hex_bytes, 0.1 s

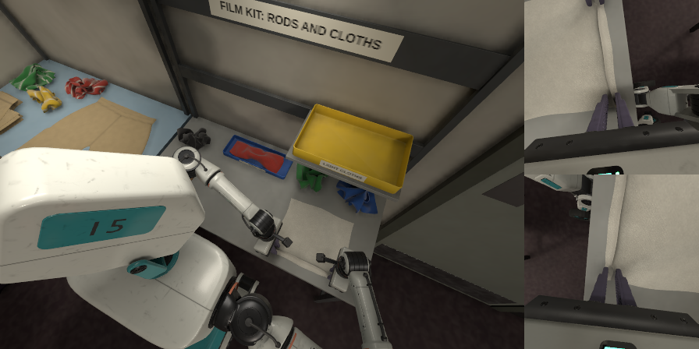R 255 959 111, 0 100 0, 44 0 90, 17. L 44 957 208, 20 98 -9, -43 0 -90, 17. Base. Camera 973, -1 87 49, 100 1 0

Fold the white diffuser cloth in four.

7FC808801800800800EA87FF7F98057FA7F5805E96800800800
